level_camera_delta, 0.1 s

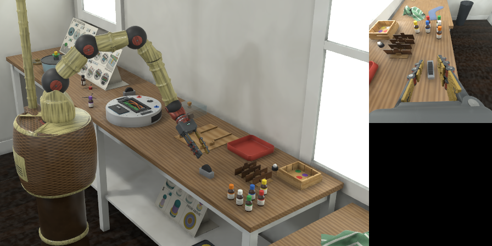R 91 1277 2419, 52 61 -60, -76 0 -65, 40. Base. Camera 1400, 0 42 91, 100 0 0

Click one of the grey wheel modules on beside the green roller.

R515504480497498497500 B500500500
